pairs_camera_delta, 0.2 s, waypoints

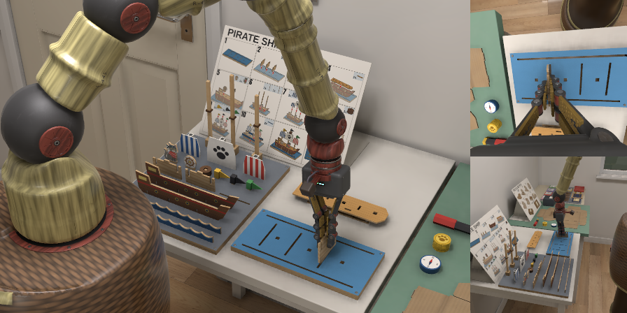R 200 178 1705, 7 89 46, -86 -18 48, 3. Base. Camera 1207, -2 -81 -59

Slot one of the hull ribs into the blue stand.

position x=-1 y=+3 z=+2 grip=-3 | base forward=+0 left=+0 turn_left=+0.0
